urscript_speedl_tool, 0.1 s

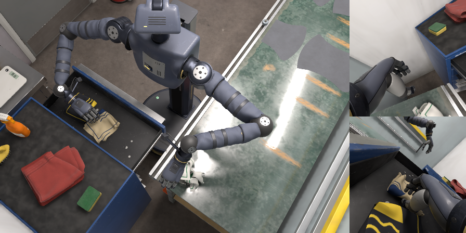R -449 1513 631, 34 91 -24, 74 -42 -52, 20, tips 15 29 124, 21 64 125, 4 64 125, -13 64 122, -28 66 110. L -53 1329 271, -13 99 -3, 52 10 85, 41, tips 15 -19 125, 21 -74 126, 4 -75 126, -13 -76 122, -27 -78 109. Base. Camera 1581, -1 92 38, 100 2 0

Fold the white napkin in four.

speedl(in_tool([-0.006, -0.019, -0.062, 0.07, -0.01, 0.00]), a=5) # right
rq_move(181) # right
set_thumb([0.000, -0.020, -0.001]) # right
set_index([0.000, 0.018, -0.002]) # right
set_middle([0.001, 0.015, -0.002]) # right
set_ring([0.000, 0.018, 0.000]) # right
set_little([0.002, 0.024, 0.000]) # right
speedl(in_tool([0.000, 0.000, 0.000, 0.00, 0.00, 0.00]), a=5) # left
rq_move(148) # left
set_thumb([0.000, 0.000, 0.000]) # left
set_index([0.000, 0.000, 0.000]) # left
set_middle([0.000, 0.000, 0.000]) # left
set_ring([0.000, 0.000, 0.000]) # left
set_little([0.000, 0.000, 0.000]) # left
set_base([0.000, 0.000, 0.00])
